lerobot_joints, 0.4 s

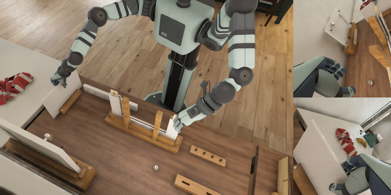R joints 101 15 32 53 59 -3 16, 639 -357 167, 1 -2 -100, 46 -89 2, 31, tips 12 17 105, 18 61 105, 3 61 105, -10 62 102. L joints 153 11 -35 103 -44 -22 -38, 503 330 368, -1 -1 -100, -87 50 0, 35, tips 13 -16 104, 17 -63 105, 3 -63 106, -10 -63 102. Torso joints 816. Base. Camera 865 418 1007, -47 -35 -81, -64 77 4
{"right_j1.pos": 101.0, "right_j2.pos": 15.0, "right_j3.pos": 31.9, "right_j4.pos": 53.1, "right_j5.pos": 59.0, "right_j6.pos": -2.9, "right_j7.pos": 16.5, "right_grip.pos": 39, "right_thumb_x.pos": 12.4, "right_thumb_y.pos": 17.3, "right_thumb_z.pos": 104.9, "right_index_x.pos": 17.6, "right_index_y.pos": 61.3, "right_index_z.pos": 105.3, "right_middle_x.pos": 3.5, "right_middle_y.pos": 60.8, "right_middle_z.pos": 104.8, "right_ring_x.pos": -10.4, "right_ring_y.pos": 61.9, "right_ring_z.pos": 102.3, "left_j1.pos": 152.9, "left_j2.pos": 11.0, "left_j3.pos": -34.6, "left_j4.pos": 103.4, "left_j5.pos": -43.9, "left_j6.pos": -22.3, "left_j7.pos": -37.6, "left_grip.pos": 43, "left_thumb_x.pos": 12.8, "left_thumb_y.pos": -15.5, "left_thumb_z.pos": 104.3, "left_index_x.pos": 17.4, "left_index_y.pos": -63.1, "left_index_z.pos": 104.9, "left_middle_x.pos": 2.7, "left_middle_y.pos": -63.1, "left_middle_z.pos": 105.7, "left_ring_x.pos": -10.2, "left_ring_y.pos": -63.4, "left_ring_z.pos": 102.3, "t1.pos": 815.5, "forward.pos": 0.0, "left.pos": 0.0, "turn_left.pos": 0.0}

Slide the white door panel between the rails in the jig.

{"right_j1.pos": 101.0, "right_j2.pos": 15.0, "right_j3.pos": 31.9, "right_j4.pos": 53.2, "right_j5.pos": 59.0, "right_j6.pos": -2.9, "right_j7.pos": 16.5, "right_grip.pos": 0, "right_thumb_x.pos": 15.4, "right_thumb_y.pos": 42.3, "right_thumb_z.pos": 100.9, "right_index_x.pos": 17.1, "right_index_y.pos": 38.5, "right_index_z.pos": 99.7, "right_middle_x.pos": 3.4, "right_middle_y.pos": 47.2, "right_middle_z.pos": 106.2, "right_ring_x.pos": -10.6, "right_ring_y.pos": 47.2, "right_ring_z.pos": 102.2, "left_j1.pos": 152.9, "left_j2.pos": 11.0, "left_j3.pos": -34.6, "left_j4.pos": 103.4, "left_j5.pos": -43.9, "left_j6.pos": -22.3, "left_j7.pos": -37.6, "left_grip.pos": 43, "left_thumb_x.pos": 12.7, "left_thumb_y.pos": -15.1, "left_thumb_z.pos": 104.3, "left_index_x.pos": 17.3, "left_index_y.pos": -63.0, "left_index_z.pos": 105.0, "left_middle_x.pos": 2.8, "left_middle_y.pos": -63.1, "left_middle_z.pos": 105.6, "left_ring_x.pos": -10.6, "left_ring_y.pos": -63.5, "left_ring_z.pos": 102.3, "t1.pos": 815.5, "forward.pos": 0.1, "left.pos": -0.1, "turn_left.pos": 0.0}
